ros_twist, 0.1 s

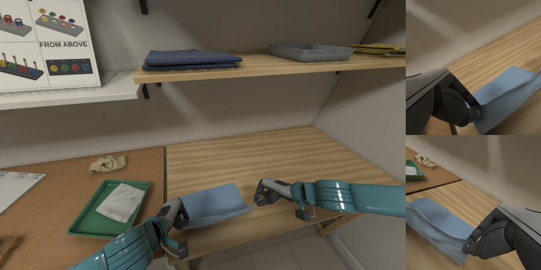R 338 -265 141, -3 35 -94, 98 18 4, 0, tips 15 40 125, 16 54 126, 6 45 63. L 333 0 140, -2 -37 -93, -99 14 -3, 0, tips 13 -40 124, 17 -50 125, 6 -45 63. Base. Head -12 38. Camera 146 -18 634, 77 -16 -62, -21 -98 0

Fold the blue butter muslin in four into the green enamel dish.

right_twist: {linear: {x: 0.039, y: 0.009, z: -0.015}, angular: {x: 0.03, y: 0.09, z: 0.08}}
right_gripper: {position: 0.000}
right_thumb: {thumb_x: 0.000, thumb_y: 0.000, thumb_z: 0.000}
right_index: {index_x: 0.000, index_y: 0.000, index_z: 0.000}
right_middle: {middle_x: 0.000, middle_y: 0.000, middle_z: 0.000}
left_twist: {linear: {x: 0.027, y: 0.000, z: -0.011}, angular: {x: 0.03, y: 0.13, z: -0.09}}
left_gripper: {position: 0.000}
left_thumb: {thumb_x: 0.000, thumb_y: 0.000, thumb_z: 0.000}
left_index: {index_x: 0.000, index_y: 0.000, index_z: 0.000}
left_middle: {middle_x: 0.000, middle_y: 0.000, middle_z: 0.000}
cmd_vel: {linear: {x: 0.000, y: 0.000}, angular: {z: 0.00}}
head: {pan: 0.00, tilt: 0.00}
